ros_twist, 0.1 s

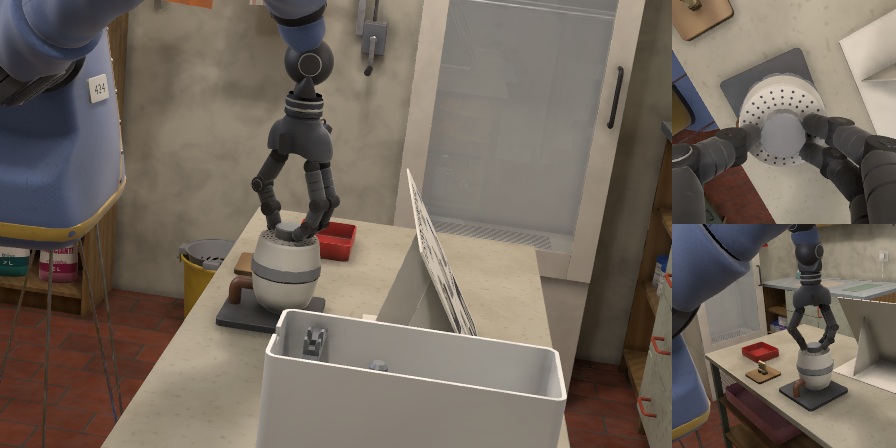R 509 -169 945, 0 -1 -100, 87 -50 0, 38, tips 0 -33 176, 15 27 178, -15 27 178. Camera 623 -1886 1493, -2 95 -30, 99 6 11

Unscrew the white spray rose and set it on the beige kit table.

twist: {linear: {x: -0.006, y: -0.002, z: 0.002}, angular: {x: 0.01, y: 0.00, z: 0.66}}
gripper: {position: 0.038}
thumb: {thumb_x: 0.000, thumb_y: -0.025, thumb_z: 0.002}
index: {index_x: 0.000, index_y: 0.020, index_z: 0.001}
middle: {middle_x: 0.000, middle_y: 0.019, middle_z: 0.000}
